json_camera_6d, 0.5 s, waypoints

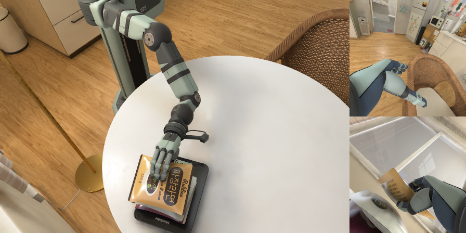R -27 155 631, -23 97 -10, -22 -15 -96, 31, tips 13 20 104, 18 63 105, 3 64 105, -10 64 102. L 408 -561 1018, 59 81 -3, -67 47 -58, 81, tips 13 10 103, 18 -89 104, 3 -89 105, -11 -90 102. Camera 1449, -7 -60 -80
{"right": {"position": [-0.027, 0.155, 0.631], "rotation": [0.947, 0.203, -0.247, -0.220, -0.148, -0.964], "gripper": 0.031, "thumb": [0.013, 0.020, 0.104], "index": [0.018, 0.063, 0.105], "middle": [0.003, 0.064, 0.105], "ring": [-0.010, 0.064, 0.102]}, "left": {"position": [0.408, -0.561, 1.018], "rotation": [0.453, -0.359, -0.816, -0.670, 0.467, -0.577], "gripper": 0.081, "thumb": [0.013, 0.010, 0.103], "index": [0.018, -0.089, 0.104], "middle": [0.003, -0.089, 0.105], "ring": [-0.011, -0.090, 0.102]}}

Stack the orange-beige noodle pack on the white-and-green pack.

{"right": {"position": [-0.030, 0.151, 0.621], "rotation": [0.947, 0.203, -0.247, -0.220, -0.149, -0.964], "gripper": 0.038, "thumb": [0.013, 0.015, 0.104], "index": [0.018, 0.068, 0.105], "middle": [0.003, 0.068, 0.105], "ring": [-0.010, 0.069, 0.102]}, "left": {"position": [0.408, -0.561, 1.018], "rotation": [0.453, -0.360, -0.816, -0.670, 0.467, -0.577], "gripper": 0.081, "thumb": [0.013, 0.010, 0.103], "index": [0.018, -0.089, 0.104], "middle": [0.003, -0.089, 0.105], "ring": [-0.011, -0.090, 0.102]}}
